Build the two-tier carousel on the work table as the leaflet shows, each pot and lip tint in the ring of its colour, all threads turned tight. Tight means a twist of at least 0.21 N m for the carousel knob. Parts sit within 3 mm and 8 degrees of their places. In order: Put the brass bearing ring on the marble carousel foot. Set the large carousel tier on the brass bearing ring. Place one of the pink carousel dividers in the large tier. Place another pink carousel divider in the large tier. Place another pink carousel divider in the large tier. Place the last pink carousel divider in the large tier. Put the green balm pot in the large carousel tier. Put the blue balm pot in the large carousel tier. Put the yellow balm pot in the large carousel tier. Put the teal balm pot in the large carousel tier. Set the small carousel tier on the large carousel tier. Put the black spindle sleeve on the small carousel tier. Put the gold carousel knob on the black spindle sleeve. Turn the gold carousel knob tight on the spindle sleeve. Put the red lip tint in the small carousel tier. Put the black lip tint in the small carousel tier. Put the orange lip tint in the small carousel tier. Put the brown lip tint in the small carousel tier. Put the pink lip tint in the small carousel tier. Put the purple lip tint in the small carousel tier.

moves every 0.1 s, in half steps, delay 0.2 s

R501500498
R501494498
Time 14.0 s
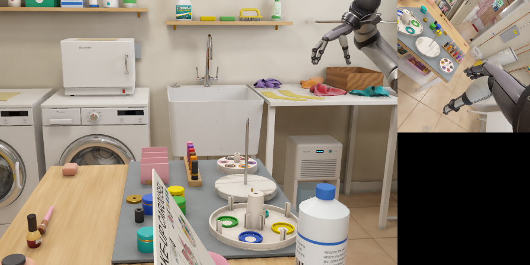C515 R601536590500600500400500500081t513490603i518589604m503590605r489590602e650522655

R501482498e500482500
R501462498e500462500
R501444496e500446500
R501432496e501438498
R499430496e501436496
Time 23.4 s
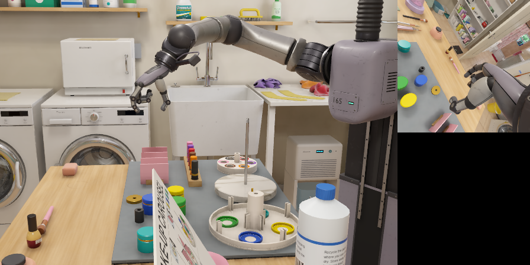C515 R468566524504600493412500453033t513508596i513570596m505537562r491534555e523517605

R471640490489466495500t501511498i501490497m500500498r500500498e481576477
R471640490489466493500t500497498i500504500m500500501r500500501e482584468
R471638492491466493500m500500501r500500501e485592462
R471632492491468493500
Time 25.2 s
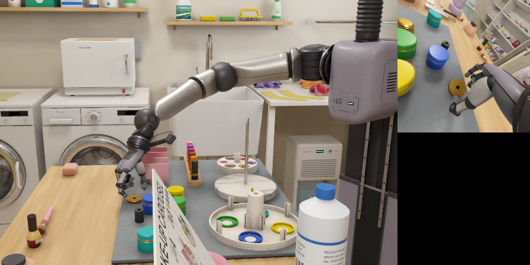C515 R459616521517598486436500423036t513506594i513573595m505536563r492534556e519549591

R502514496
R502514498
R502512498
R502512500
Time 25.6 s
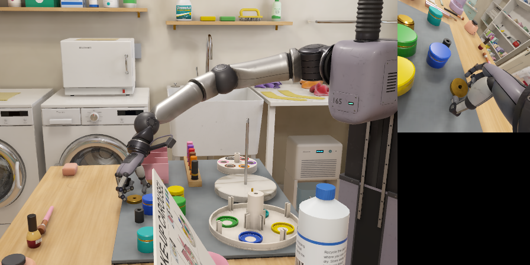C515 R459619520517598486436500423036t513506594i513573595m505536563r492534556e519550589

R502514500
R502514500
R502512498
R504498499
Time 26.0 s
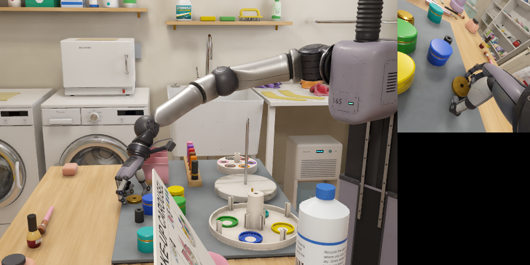C515 R459621521517598486436500423036t513506593i513573595m505536563r492534556e519552588

Ri499499500
hold
hold
hold
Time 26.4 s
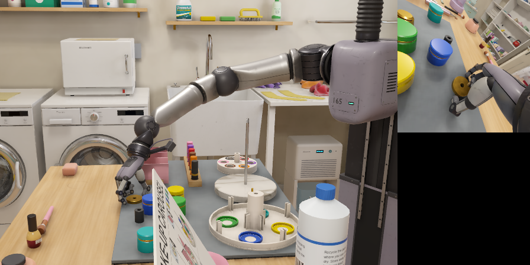C515 R459620520517598486436500423036t513506594i512572595m505536563r492534556e519551588

hold
R502500498498500498500t500505498i500497498
R502502500t500503501i501497500m500500499r500500499
R502504498t500507500i501493499m500500498r500500498
R502504498t501510498i502490497m500500497r500500497
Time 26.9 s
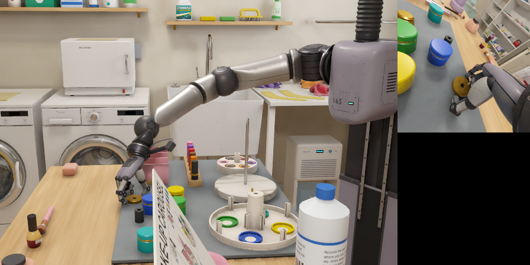C515 R459621520518597485436500423032t513509593i513569594m505536562r492534555e519552588

Rt500512498i501489497m500500497
Rt500511497i501491495m500500497r500500498
Rt500512497i501491496m500500497r500500498
Rt501512496r500500498
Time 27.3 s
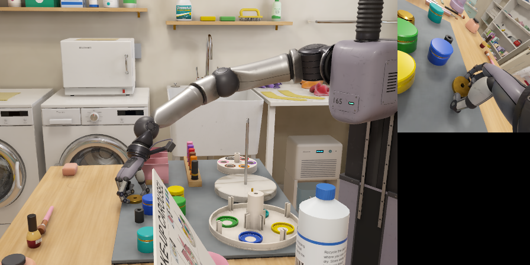C515 R459621520518597485436500423026t513512592i513564592m505536559r492534553e519552588

Rt501513497i502490497m500500497r500500498
Rr500500498
R502494500t501511498m500500497r500500498
R502488500t500507498i500493498r500500498
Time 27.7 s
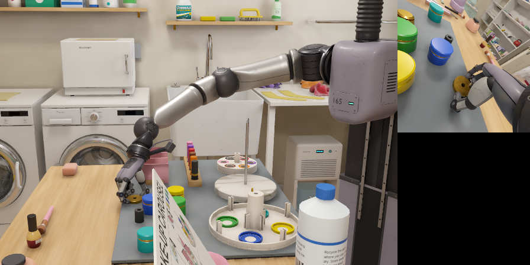C515 R459621520518597485436500423025t513513591i514564591m505536555r492534550e520552588

R502478500t500506499i500495499m500501498r500501498
R504468500
R524452503500494500500t500505499
R547436510500488500500r500501499
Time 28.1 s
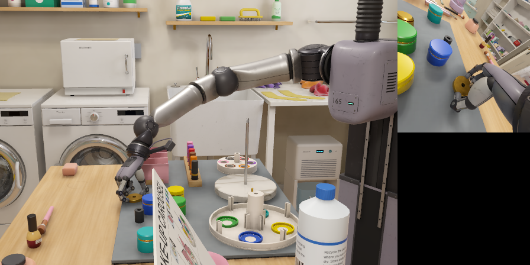C515 R459619520518597485436500423025t513513591i513565592m505537553r492535548e519551589

R571420515500480500500t500506499i501493498
R590410521500474500500t500508499i501492498
R602406523500470500500t501509498i502491497r499501500e513448590
R608404523500468500500t501510498i501490497
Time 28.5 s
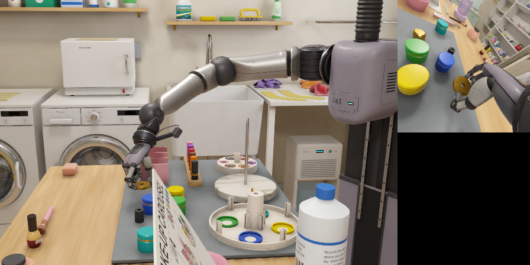C515 R469606523519597487445500417025t513513591i513565592m505537553r492536547e519542600

R610404524500466500500t501511498i501489497
R610406524500466500500t501512497i501488496
R610408524500466498500
R612410524500466498500
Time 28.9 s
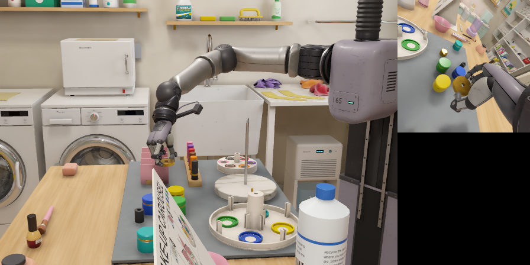C515 R486592527520597490460499408025t513514591i513565591m505537553r491536547e522535613

R612410524500466498500
R614412524500466500500
R616414524500464500500
R618416524500464500500e527496544
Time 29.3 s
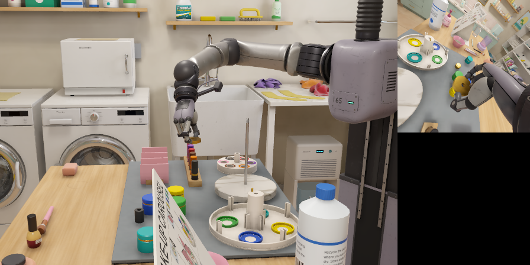C515 R501580530522597494475499403025t513514591i513565591m505537553r491536547e527531623

R618420524500464498500
R618428524502464498500
R608446523502466498500
R596466520502470500500
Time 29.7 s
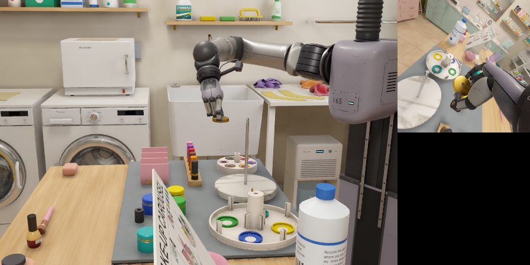C515 R519567534523597498494499400025t513514591i513565591m505537553r491536547e531530629

R569494514500478500500
R543516509500486500500
R522520503
R510514499
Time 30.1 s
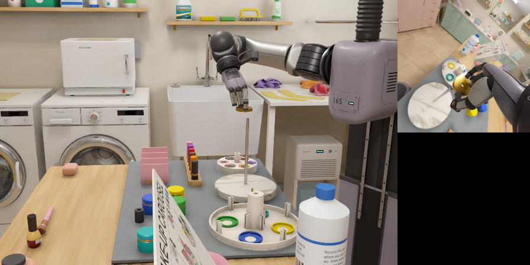C515 R532564537522597501508499400025t513514591i513565591m505537553r491536547e533530632

hold
hold
hold
hold
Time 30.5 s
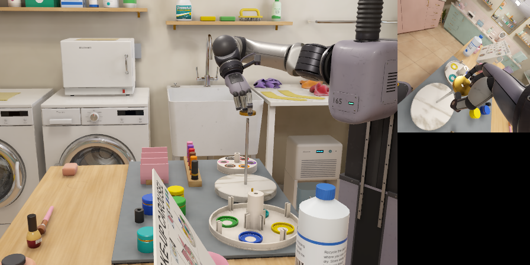C515 R533566537523597501509499400025t513514591i513565591m505537553r491536547e533531632

hold
R500500498
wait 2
R502502498
R502506498500500502500
R504510499500500504500
R502512500
R502514500
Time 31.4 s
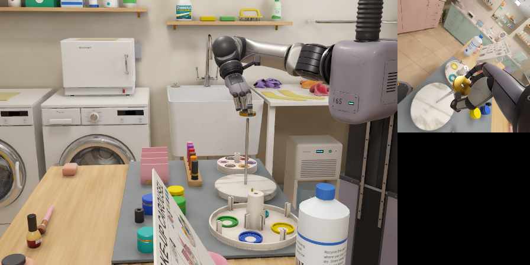C515 R533567537522597501509499400025t513514591i513565591m505537553r491536547e533531632

R502514500
R502514498
R502512498
hold
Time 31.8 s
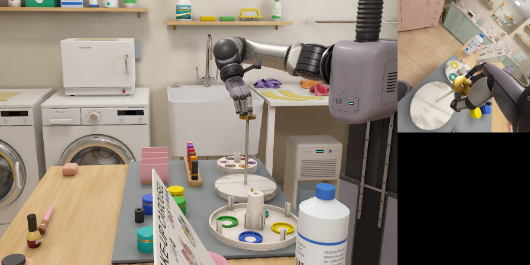C515 R533570537521598501509499400025t513514591i513565591m505537553r491536547e533531632

hold
hold
hold
R500512498501500488500
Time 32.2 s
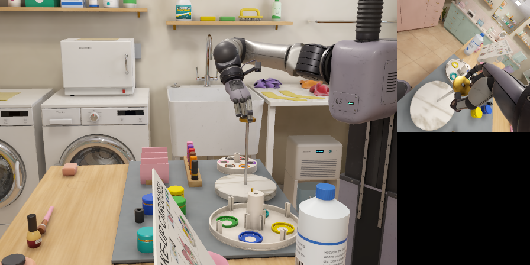C515 R533571537521598501509499400025t513514591i513565591m505537553r491536547e533532632

R500526498503500474500
R498542498503500462500
R498552498503500460500
R498564498502500470500
R500578498
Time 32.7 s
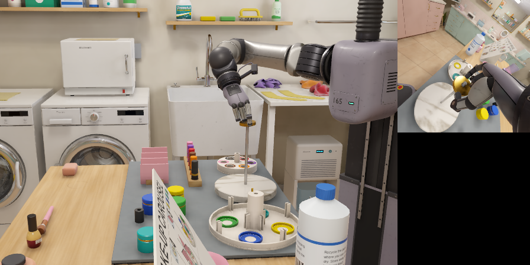C515 R533575537534594502509499400025t513514591i513565591m505537553r491536547e532533631

R500586498
R500590500
R502592500
R500592500e492526485
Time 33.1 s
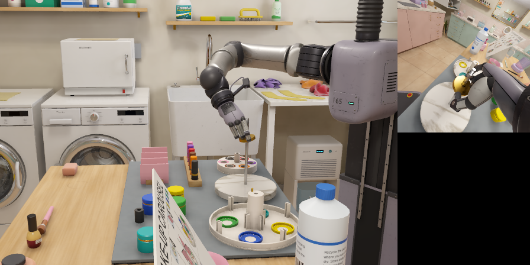C515 R533589537544590503509499400025t514514591i513565591m505537553r491536547e530535628

R500592498e490526483
R502592498t499509498i501490498e489532478
R502584500t499508498i501491498
R502574500t499505499i501494499m500501499
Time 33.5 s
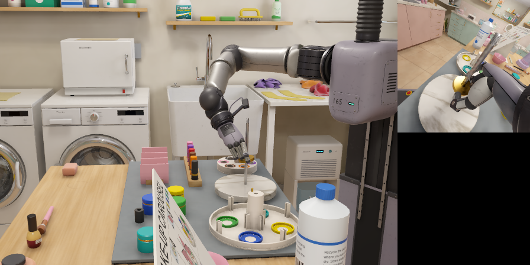C515 R533604537544590503509499400025t514514591i513565591m505537553r491536547e528539625

R500558498
R500542498
hold
R500512500m500500501
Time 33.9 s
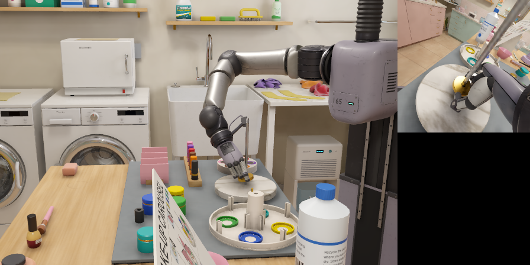C515 R533614537544590503509499400026t513513591i513565592m505538552r491536547e527543623

hold
hold
Rt500507499i501492498
Rt500508499i501491497
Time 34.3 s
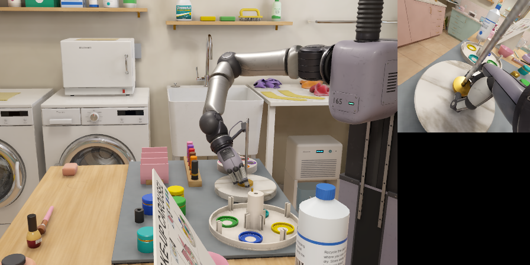C515 R533616537544590503509499400026t513513590i514565592m505538553r491536547e527543622

Rt500507499i501493498
R502498498t500502500i500498500
R502496498t500499500i500501500
R502494498t499498500i500502500
R500490498t499496501i500503500
R490482497t500495502i499504501
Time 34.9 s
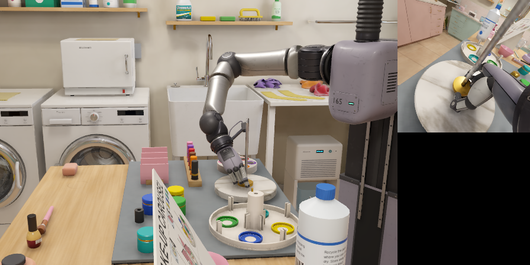C515 R533616537544590503509499400028t513512591i514567592m505538553r491536547e527543622

R476472495t500494505i499506504m500499504r500499504
R458458495t500496503m500498506
R447446491i500502502m500499506r500499504
R453434476m500500505r501499504
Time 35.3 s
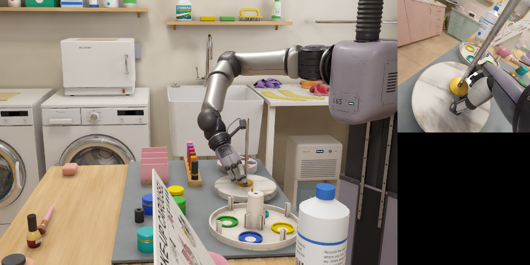C515 R530612537544590503509499400036t513506594i513573595m505537556r491535550e527542622

R467428458m500500504r501499504
R486430430
R499436405502500502500r500499502
R510446386e466484413
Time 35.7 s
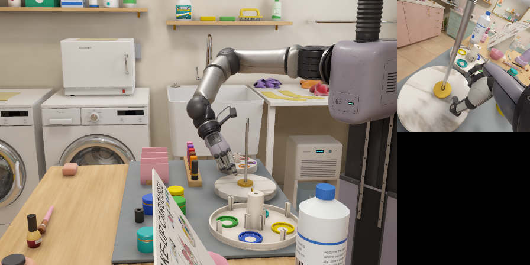C515 R524600530544590503509499400037t513506594i513573595m505537562r492534555e524539619

R517456375
R524464372500500502500
R528470370500500504500
R530476371
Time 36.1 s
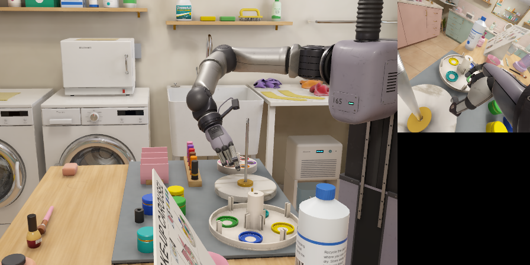C515 R526593510543590504509500400037t513506594i513573595m505537562r492533555e519536604

R529482375
R528488385500500502500
R526494400e507502410
R521506428500500502500e508510434
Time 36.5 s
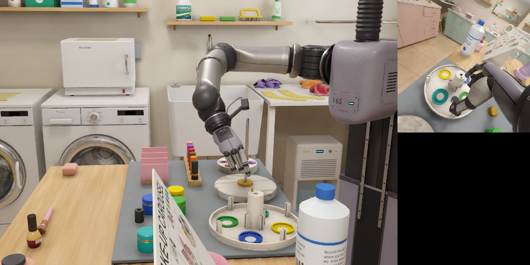C515 R529591493542591504510500400037t513506594i513573595m505537562r492533555e518534585

R516518454
hold
R505510491
hold
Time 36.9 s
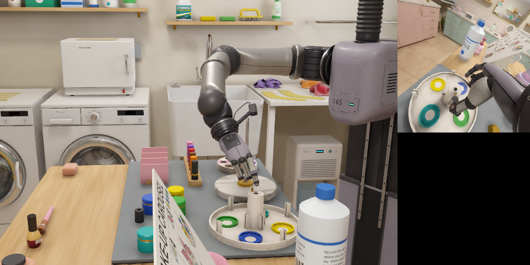C515 R532593483541591504510500400037t513506594i513573595m505537562r492533555e519536576

hold
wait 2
Rt500499502i500502503m500500504
Rt501494507i502508508m499503519
Rt502489509i505513509m499521536
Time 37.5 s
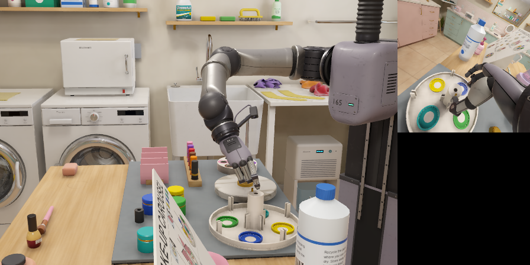C515 R532593483541591504510500400037t513505595i513573596m505536563r492533555e519536576

Rt501486507m500541537
Ri505507502m501549524
Rt499495500i503503500m501532508
Rm501518500
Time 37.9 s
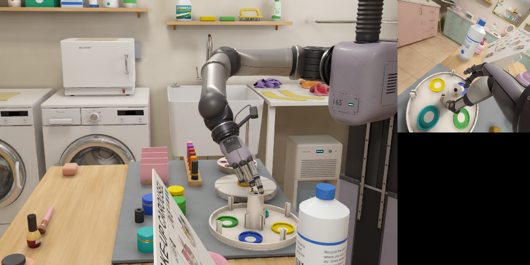C515 R532593483541591504510500400070t514493604i517587605m504563602r492533555e519536576

Rt499499500
hold
R502500500t499508501i500496501m500495500
R504506500500500502500t500513501i500488501m500487500
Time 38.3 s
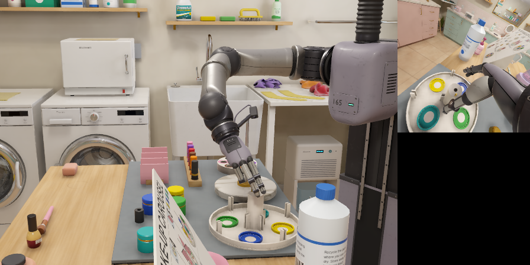C515 R532593483541591504510500400081t513490603i520589604m505589605r492533555e519536576

R504512500i500487501
R504518499i500490500m500495500
R502520498t500505500i500497499m500496500
R502522498t499510500i500486500m500488501
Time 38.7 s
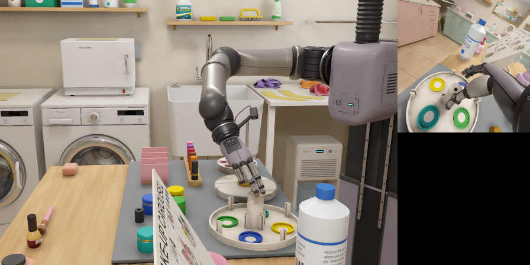C515 R532594483541591504510500400064t513500604i519577606m505577605r492533555e519536576

R502522500t499504498i501496500m500493500
R502524500t500499499i500502500m500501500
R502522500t500498500i500505500m500503500
R502520500t500498500
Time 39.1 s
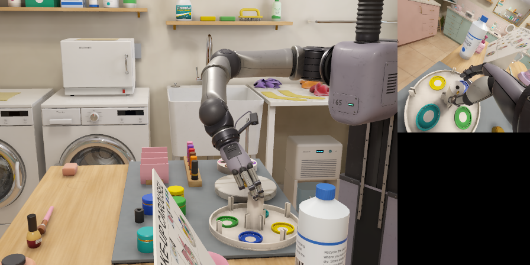C515 R532598483540591504510500400047t512509605i520568606m505569605r492533555e519538575

R502518498t500504500i500496500m500495500
R502514498t500503500
R502510500t500504500i500496500m500495500
Rt500504500i500496500m500497500
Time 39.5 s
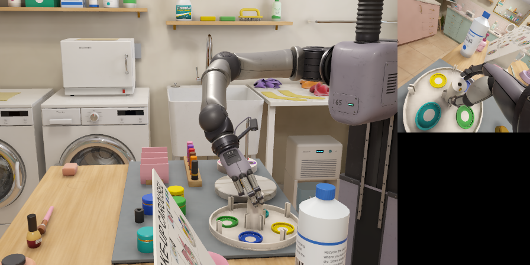C515 R532602483540591504510500400048t513509605i520570605m505569606r492533555e519540574

R504502500t500499500i501500500m500499500
Rt500506499i500496499m500496499
Rt500502500i500496500m500496500
Rt500504500i500495500m500495500
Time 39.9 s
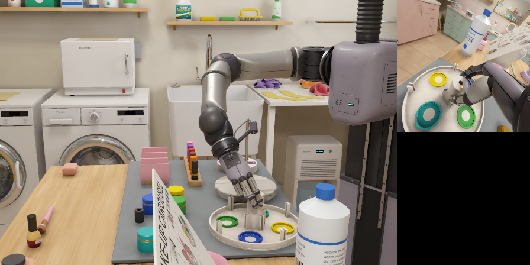C515 R532603483540591504510500400044t513511605i520567606m505567606r492533555e519540574

Rt500504500i500496500m500495500
Rt500505500i500495500m500495500
Rt500505500i500495500m500495500
Rt500502500i500499500m500499500
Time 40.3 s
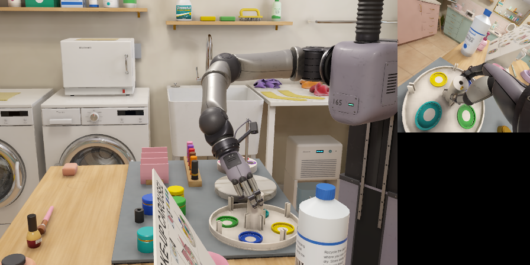C515 R532603483540591504510500400033t513516605i520562605m505561605r492533555e519540574

Rt501512498i499495499m500494498r500500499
Rt502523494i499490498m500490496r500500497
Rt503529490i498487496m499486494
hold
R502490498t503529490i498485496m499485495r500500498
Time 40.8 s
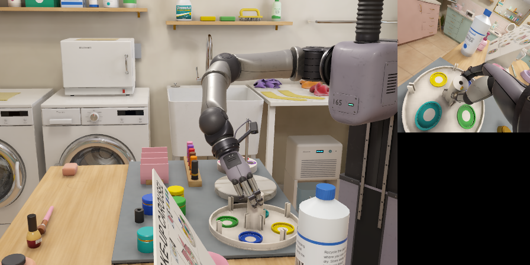C515 R532603483540591504510500400029t513518604i520560605m505560605r492534553e519540574

R502478498t503528490r500500498
R502456500r500500498
R502432500r500500498
R501404504500502500500e498452520
